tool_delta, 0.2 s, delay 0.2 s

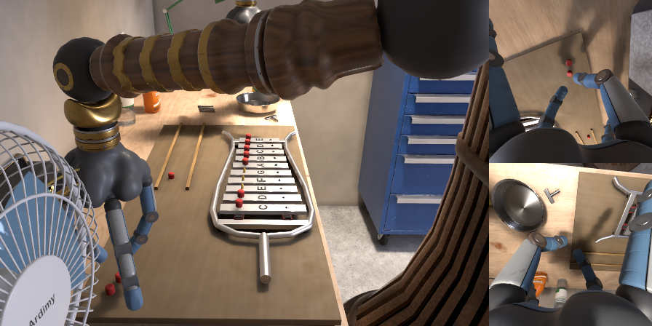R 6 321 1265, 0 100 0, -66 0 -75, 23, tips 0 -21 179, 143 0 160, 0 21 179, -145 0 158. L -203 423 554, -1 100 0, -90 -1 -43, 23, tips 0 21 179, 146 0 157, 1 -22 179, -146 0 158. Base. Camera 499, 0 44 90, 100 0 0

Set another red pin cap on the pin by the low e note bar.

R500500500500500500501t500500500i504500496m500500500r500500500 L501499523t500500500i500500501m500500500r500500500 B500500500
